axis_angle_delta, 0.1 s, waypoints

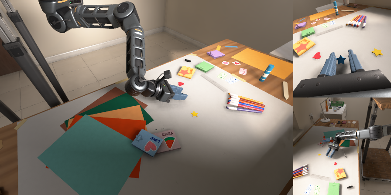R 600 -686 27, 86 -31 -41, -34 -94 0, 36. Camera 216 -990 468, 38 60 -71, 83 -56 -2

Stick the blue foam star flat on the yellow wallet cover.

position: 0.0 0.0 0.1; rotation: 0.71 0.70 -0.02 0.5
